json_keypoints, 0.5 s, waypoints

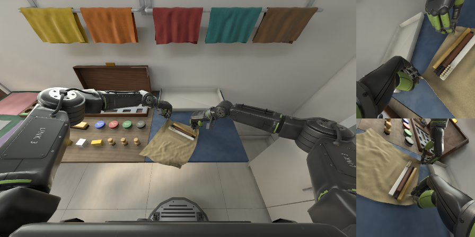R 521 -102 844, 1 1 -100, 53 85 1, 0, tips 15 45 122, 22 56 126, 4 52 124, -12 50 122, -27 52 109. L 607 73 845, 0 1 -100, -64 77 1, 0, tips 16 -44 121, 21 -55 125, 4 -53 123, -12 -51 121, -27 -53 109. Base. Head 0 49. Camera 103 0 1406, 66 0 -75, 0 -100 0
{"right": {"points": [520.4, -103.3, 964.0, 516.1, -110.6, 843.9, 526.7, -93.6, 844.2], "thumb": [15.1, 45.2, 122.3], "index": [21.9, 56.1, 125.6], "middle": [4.2, 52.2, 124.1], "ring": [-12.3, 49.6, 121.7], "little": [-27.3, 51.6, 108.8]}, "left": {"points": [606.3, 71.3, 965.0, 600.3, 80.4, 845.0, 613.0, 65.0, 844.9], "thumb": [15.7, -44.4, 121.5], "index": [21.0, -55.4, 124.7], "middle": [4.3, -52.8, 123.2], "ring": [-12.0, -51.1, 121.4], "little": [-27.3, -52.9, 108.8]}, "base": [0.0, 0.0, 0.000], "head": [0.002, 0.850]}

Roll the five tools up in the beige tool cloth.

{"right": {"points": [556.3, -116.5, 968.7, 550.9, -124.1, 848.6, 562.9, -108.1, 848.7], "thumb": [17.0, 57.1, 117.3], "index": [20.7, 46.5, 122.5], "middle": [4.2, 49.6, 123.0], "ring": [-12.3, 50.4, 121.7], "little": [-27.2, 51.5, 108.8]}, "left": {"points": [605.2, 71.3, 966.0, 598.7, 80.6, 846.1, 612.0, 65.0, 845.9], "thumb": [16.9, -54.2, 117.4], "index": [20.1, -47.3, 121.4], "middle": [4.4, -52.6, 123.2], "ring": [-12.0, -51.0, 121.4], "little": [-27.2, -53.8, 108.9]}, "base": [-0.3, 0.0, 0.000]}
